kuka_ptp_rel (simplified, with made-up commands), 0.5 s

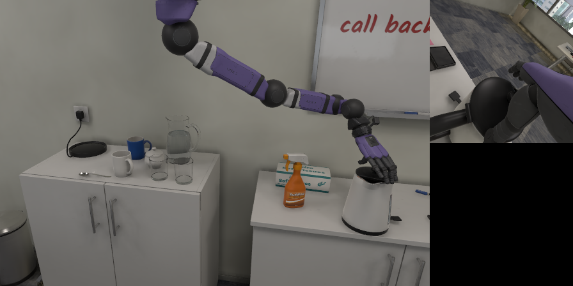R joints 114 53 34 72 -52 17, -430 -515 132, -4 -13 -99, -94 33 0, 93, tips 15 -31 109, 21 125 104, 4 128 107, -12 128 104, -31 121 81. Torso joints 332. Base. Camera -927 518 607, 77 -54 -35, -57 -82 1

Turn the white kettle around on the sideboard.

PTP_REL {A1 -0.09, A2 2.30, A3 -6.62, A4 -2.28, A5 1.16, A6 6.37}
SET_thumb({thumb_x 0.0, thumb_y 1.4, thumb_z 0.5})
SET_index({index_x -0.1, index_y -1.9, index_z 1.3})
SET_middle({middle_x 0.0, middle_y -2.4, middle_z 1.1})
SET_ring({ring_x 0.0, ring_y -2.0, ring_z 2.0})
SET_little({little_x 0.3, little_y -2.2, little_z 1.9})
